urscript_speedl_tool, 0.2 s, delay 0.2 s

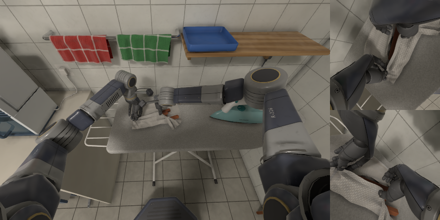R -33 568 473, 0 100 0, -27 0 96, 33, tips 15 23 124, 21 71 125, 4 71 125, -12 71 122, -28 73 110. L -156 574 415, -15 81 -57, -21 -59 -78, 0, tips 16 -56 120, 21 -68 125, 5 -40 122, -13 -53 122, -28 -55 109. Base. Camera 1494, 0 77 64, 100 0 0

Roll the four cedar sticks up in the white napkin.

speedl(in_tool([-0.014, -0.012, -0.032, 0.01, 0.00, 0.15]), a=5) # right
rq_move(168) # right
set_thumb([0.000, 0.000, 0.000]) # right
set_index([0.000, 0.000, 0.000]) # right
set_middle([0.000, 0.000, 0.000]) # right
set_ring([0.000, 0.000, 0.000]) # right
set_little([0.000, 0.000, 0.000]) # right
speedl(in_tool([0.000, 0.000, 0.000, 0.00, 0.04, -0.05]), a=5) # left
rq_move(255) # left
set_thumb([0.000, 0.000, 0.000]) # left
set_index([0.000, 0.000, 0.000]) # left
set_middle([0.000, 0.000, 0.000]) # left
set_ring([0.000, 0.000, 0.000]) # left
set_little([0.000, 0.000, 0.000]) # left
set_base([0.000, 0.000, 0.00])
